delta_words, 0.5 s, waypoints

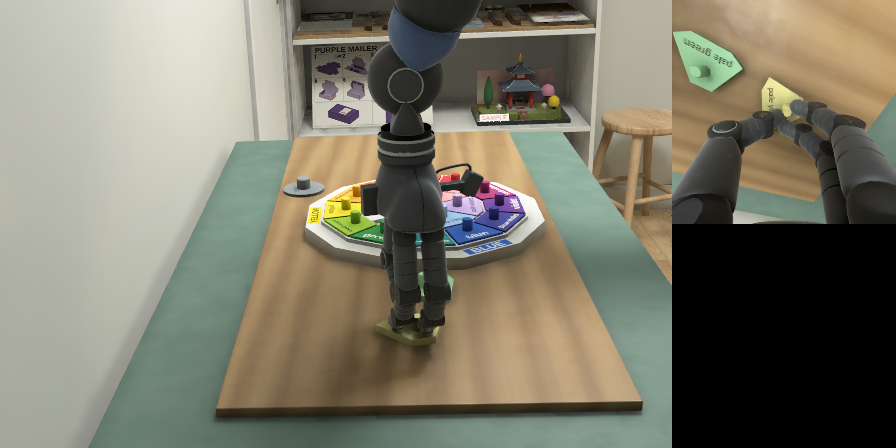R 61 467 927, 0 100 0, 23 0 -97, 0, tips 0 -11 176, 15 17 178, -15 3 175. Base. Camera 510, -2 36 93, 100 4 0

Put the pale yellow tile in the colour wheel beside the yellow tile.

R up 35 away 5 tipaway 0t500511495i500488496m500498499 B500501500
